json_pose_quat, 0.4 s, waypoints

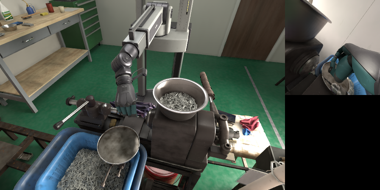R 766 67 202, 30 28 -91, 88 28 38, 0, tips 17 42 103, 20 52 102, 7 32 70, -8 28 64, -17 31 57. Camera 1112 196 641, -73 -21 -66, -26 96 -1
{"arm": {"position": [0.766, 0.067, 0.202], "rotation": [0.043, 0.565, 0.797, 0.207], "gripper": 0.000, "thumb": [0.017, 0.042, 0.103], "index": [0.020, 0.052, 0.102], "middle": [0.007, 0.032, 0.070], "ring": [-0.008, 0.028, 0.064], "little": [-0.017, 0.031, 0.057]}}

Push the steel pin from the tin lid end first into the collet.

{"arm": {"position": [0.743, 0.074, 0.192], "rotation": [0.051, 0.536, 0.806, 0.246], "thumb": [0.019, 0.050, 0.097], "index": [0.022, 0.044, 0.096], "middle": [0.007, 0.032, 0.069]}}
